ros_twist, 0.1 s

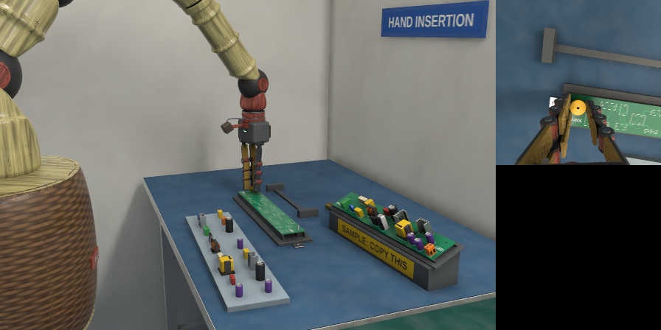R 562 394 50, -1 -1 -100, 42 -91 1, 23. Base. Camera 450 -993 466, 7 97 -25, 100 -7 -2

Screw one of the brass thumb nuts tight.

twist: {linear: {x: -0.004, y: -0.001, z: 0.000}, angular: {x: -0.06, y: -0.02, z: -2.07}}
gripper: {position: 0.014}
cmd_vel: {linear: {x: 0.000, y: 0.000}, angular: {z: 0.00}}
